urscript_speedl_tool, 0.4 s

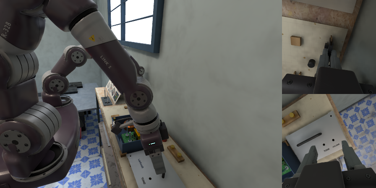R 67 334 314, 30 95 3, 7 1 -100, 61. L -1 428 923, 3 100 1, 93 -3 38, 8. Base. Camera 1336, 2 38 93, 100 -5 0

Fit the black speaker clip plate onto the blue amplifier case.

speedl(in_tool([0.000, 0.000, 0.000, 0.00, 0.00, 0.00]), a=5) # right
rq_move(91) # right
speedl(in_tool([-0.042, -0.023, -0.114, -0.14, 0.04, -0.04]), a=5) # left
rq_move(255) # left
set_base([0.000, 0.000, 0.000])
